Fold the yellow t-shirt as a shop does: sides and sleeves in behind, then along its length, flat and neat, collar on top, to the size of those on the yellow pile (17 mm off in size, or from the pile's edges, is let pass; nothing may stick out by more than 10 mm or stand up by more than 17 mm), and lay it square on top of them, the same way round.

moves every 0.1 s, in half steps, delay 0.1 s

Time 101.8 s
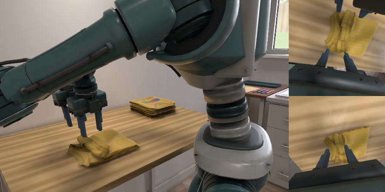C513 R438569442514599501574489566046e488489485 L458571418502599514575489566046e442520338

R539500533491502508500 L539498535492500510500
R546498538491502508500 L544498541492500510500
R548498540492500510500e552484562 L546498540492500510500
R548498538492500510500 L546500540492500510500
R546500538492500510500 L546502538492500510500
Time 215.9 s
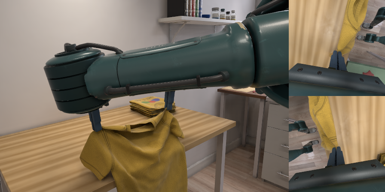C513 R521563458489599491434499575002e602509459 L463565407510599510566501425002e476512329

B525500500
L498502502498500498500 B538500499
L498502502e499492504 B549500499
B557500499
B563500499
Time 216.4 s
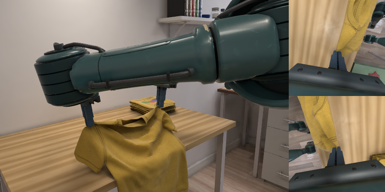C513 R510563472489599491434499575002e589510474 L452565420510599509566500425002e462511345

R500500500 B566500498
B567500498
B565500499
B561500499
B553500499
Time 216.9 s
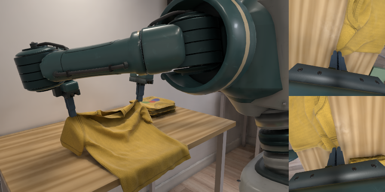C513 R488564498489599491434499575002e567510500 L429565447511599509566500425002e440511371

B544500499
B534500500
B522500500
hold
hold
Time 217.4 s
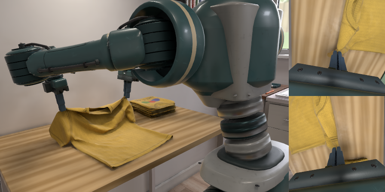C513 R475564512489599491434500575002e557510512 L417565461511599509566500425002e429511383

hold
B501500500
hold
hold
hold
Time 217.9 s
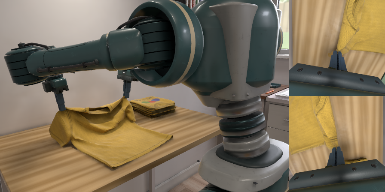C513 R476564512489599491434500575002e557510511 L417565461511599509566500425002e429511383

hold
hold
hold
hold
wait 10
R502498498497498496500 L500500500498500498500
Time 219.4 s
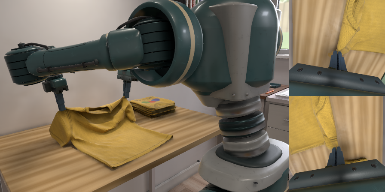C513 R476563512489599491434499575002e557510512 L417565461510599509566500425002e429511383

R504498497493498495500 L502498498495498495500
R505496495490500492500 L503498495490498492500
R509496492488500488500 L503496495486498488500
R509496492485500484500 L503496493483500487500
R511496492483500485500 L503494493483500485500
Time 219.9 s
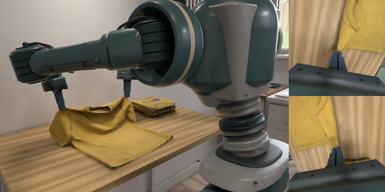C513 R477563511498598482434512575002e553510510 L418564460518598500566488426002e430511389

R510496490483500485500 L503494493483500485500
R512494490483500485500 L505494493483500485500
R511494492483500485500 L505496493483500485500
R511494492483500485500 L503496493483500485500
R511496492485500484500 L503496495483500487500
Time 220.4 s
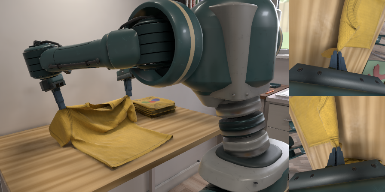C513 R480561508510594467437532571002e547509506 L419563458532594485563468429002e434510399

R509496492487500486500 L503494495486500488500
R507498493490500490500 L503496495488500490500
R505498495493500493500 L501498496491500494500
L502498498
R500500500498500498500
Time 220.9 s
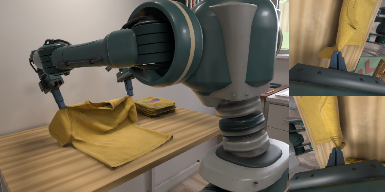C513 R482561507518589459440543568002e542510502 L419562457539589477560457433002e438509407

hold
hold
hold
hold
hold
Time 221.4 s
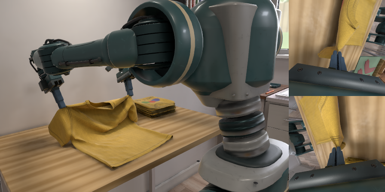C513 R482561507518589458441544568002e542510502 L419562457539589477560457433002e438509407

hold
hold
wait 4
R498502502502500502500 L498504502502500500500
R495506507505500503500 L495508507504500501500
R490510512507500505500 L492510510505500505500
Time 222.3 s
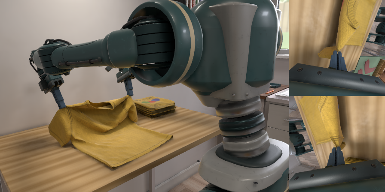C513 R482561507517590459440542568002e542510502 L419563458539590478560457432002e438509407

R484512515510498508500 L488512512508500509500
R483516519512498510500 L486516515510500510500
R480520522514500512500 L485520517512502512500
R480524524515500514500 L483524519515502514500
R478524524515500514500 L481526520515500514500
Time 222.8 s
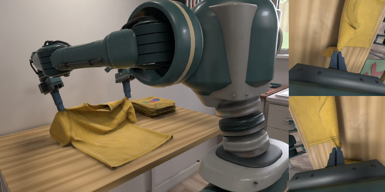C513 R477565512510594469437530571002e542510502 L416567461531594485563468429002e437511405

R478524524517500513500 L481526520515500514500
R478524522517500515500 L484526521515500514500
R480526522517500515500 L483526519515500514500
R480528524517500513500 L483528517515500514500
R480528522517500513500 L485528517515500514500
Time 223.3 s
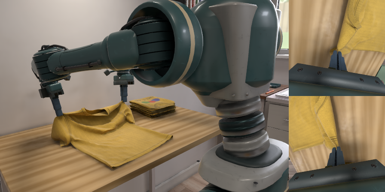C513 R472572518498599483434512574002e544512503 L411574467519598498566486426002e436514401

R481528520517500513500 L485528517515500514500e493508483
R483528519515500514500 L485528517514500512500
R481528520514500512500 L487530517512500512500
R481530520512500510500 L487532517512500512500
R483532517512500510500 L487532517512500512500
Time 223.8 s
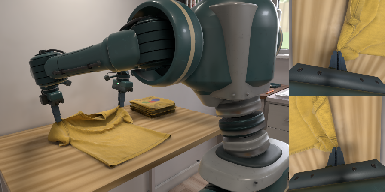C513 R467579523488599496434494575002e545515503 L408581471508599509566502425002e435517398

R485532517514500512500 L486534515512500510500
R485532517514500512500 L486532515512500512500
R485532517512500510500 L488532514510500512500
R484532515512500508500 L490532514510500510500
R486526511510500508500 L492528512510500508500
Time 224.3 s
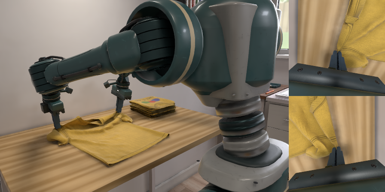C513 R463588528479597507435480573002e545520502 L405590475498598519565516426002e436522397

R490524510507500507500 L491524508508500509500
R493516507507500507500 L493516507505500507500
R495512505 L497512505505500503500
L498506502
hold
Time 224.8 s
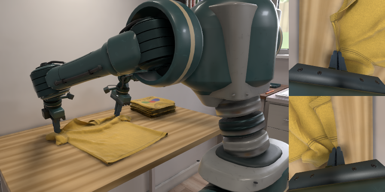C513 R461592530474596513436473572002e545522501 L403595476493597525564524427002e436524396

R500502500
hold
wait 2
R500502500500500500522 L500500502500500502522
hold
hold
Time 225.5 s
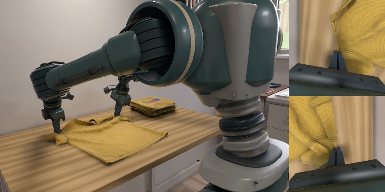C513 R461593530474596513436473572008e545522501 L403595477492596525564524427012e436524396

hold
R500500500
hold
hold
R500500500
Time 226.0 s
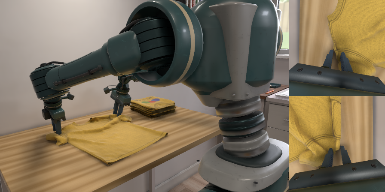C513 R461593530474596513436473572024e545522501 L403595477492596525564524427024e436524396

R498500502 L498500500
R498498502
R498496500 L498496502
R498490500 L500488502
R498482502 L500482502
R498474502 L498476500
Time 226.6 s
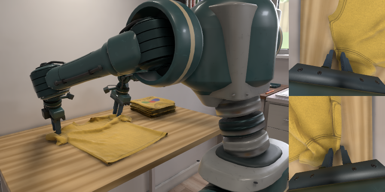C513 R461591530474596513436473572024e545521501 L403593477492596525564524427024e436523396

R500470502 L498472500
R500468500 L500468500
R500468498 L500466500498500498500
R500468498499500494500 L502466498494500499500e495476505
R501466496498502490500 L503466495492498499500e495474507
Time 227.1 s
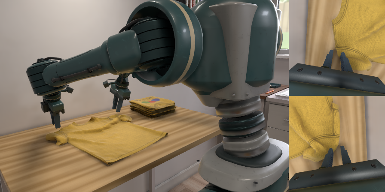C513 R460583530474596513436473572024e545517503 L402585477493597524564523427024e434519395

R501464492498502490500 L503462493492498499500
R502460487496502491500 L504458489491498498500
R505460483496500489500 L508454486489500498500
R505456481496500489500 L508450486490500500500
R506454477496500489500 L509450484490498500500
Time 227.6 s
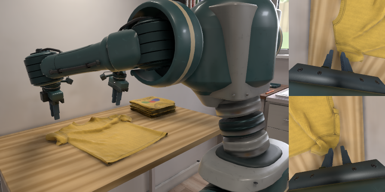C513 R461573527484598511435481573024e542511502 L404575475493598516565517426024e433513395

R505452473496502491500 L511448482490498500500
R507450470498502490500 L512444479489498498500
R507452472498502490500 L510446480491500498500
R506460477497500492500 L509456484494500499500
R503474485497500494500 L506472489
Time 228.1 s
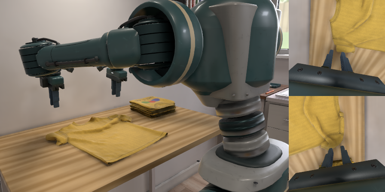C513 R463561520492599508434489575024e541504501 L406561470494599508566510425024e432507394

R501488494 L503486495498500500500
hold
L500500500
hold
R504500497500502500500 L502500502500498498540
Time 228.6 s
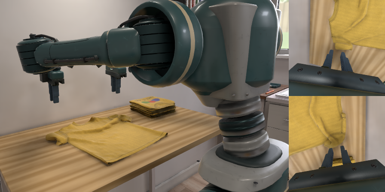C513 R463558519494600507434491575024e540503501 L407558469493600507566510425024e431506393

R508500490500506500500 L505500505500492498540
R517500483498512500500 L510502508502486498540e501492506
R525502473498518498500 L517502513504480497540e501498508
R532502462496524499500 L521502516505474495540e502500510
R534502453496530499500 L526502522505468493540e506504509
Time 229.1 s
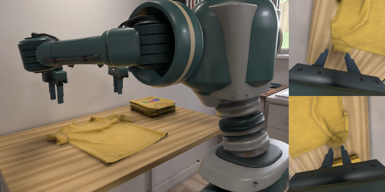C513 R468559513495600507444492582024e545503505 L410558472495600508576509436062e432506395

R538502450496534499500 L529504523505464493538
R537502448495534497500 L529506523505462493500
R538504450495534497500 L529510523507462493500
R533502449496534499500 L529508523507462493500
R533504449496534499500 L529508523505464493500
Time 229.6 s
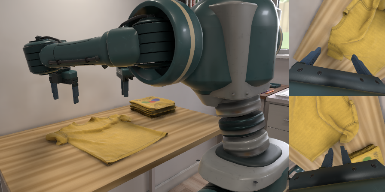C513 R477559500498600504471495596024e552504510 L418560478498599512594506465100e433508398

R531504449494534499500 L529510523505464495500
R532506451493534497500 L529512523507464495500
R530506452495534497500 L529512523507462493500
R528506452496534499500 L529510523507462493500
R526508453498534498500 L531512523508464497500
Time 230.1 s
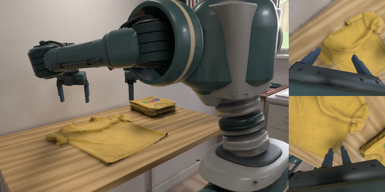C513 R485560487500600501502499600024e556506511 L425563484500599516600501499100e435511400

R525510451498532498500 L531516525508466501500e503504508
R522514445498532500500 L531520525506468501500
R522520443500532500500 L531520525507468503500
R520524441500532500500 L533524526509468502500
R518528442500532498500 L535528524509466502500
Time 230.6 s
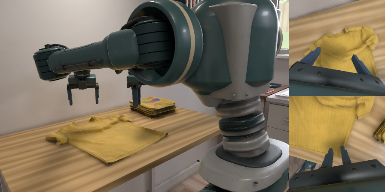C513 R491565473500600500530500595024e556510511 L434568490492597521596501528100e437513404

R516530442498534500500 L533532524507466503500
R514534446500534500500 L531532523507468503500
R511536451500532500500 L526534522509468502500
R508538458500532500500 L524536518509466502500
R508536466498532500500 L521536514507466505500
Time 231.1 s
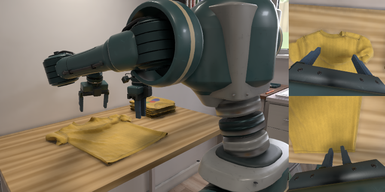C513 R494574460500600500557500582024e552516508 L441576496483596524583501556100e441518409

R507538474500528500500 L517538513507470503500
R505540481500518500500 L512538510504482501500
R503542485500510500500 L509540506502490502500
R502544487500506500500 L509542506502494502500
R502544491500504500500 L507542505502496502500e510512508
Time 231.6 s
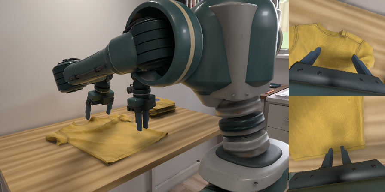C513 R495584455500600500569500572024e551523505 L445587498477595524573500569100e445524412

R503544493500504500500 L505540503e509512506
R501536496 L502532502500498502500
R502528498498502500500 L502526502500498500500
R500518500 L500518500500498500500
hold
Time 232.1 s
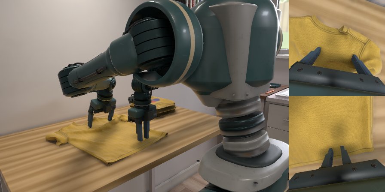C513 R496593454500600500571500570024e551528503 L445595499476594523571500570100e448527413

R500502500
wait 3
R500502500
R500504500
R500506500
R500506500
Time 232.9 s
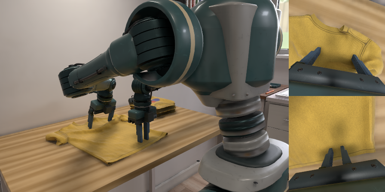C513 R496594454500600500571500570024e551528503 L445595499476594524571500570100e448527413

R500506500
hold
R500506500
hold
hold
R500504500
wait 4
L500502500
L498504500
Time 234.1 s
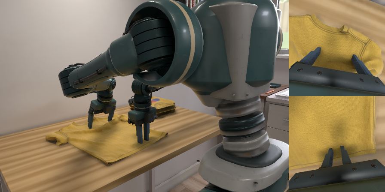C513 R496595454500600500571500570024e551528503 L445595499476594524571500570100e448527413

hold
L500504500
hold
L500504500
L500504500
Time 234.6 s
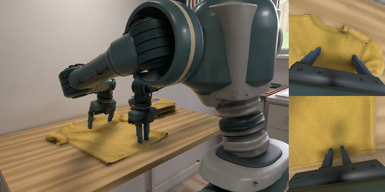C513 R496595454500600500571500570024e551528503 L445596499476594524571500570100e448528413

L500506500
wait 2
L498504502
L495504505
R500506500 L491504508
L489504508
L488504510
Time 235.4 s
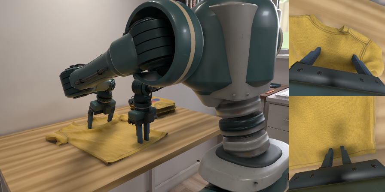C513 R496595454500600500571500570024e551528503 L445596500477594524571500570100e449528414

R500504500 L486502511
L486502513
L486504513
L486502513
L484502511
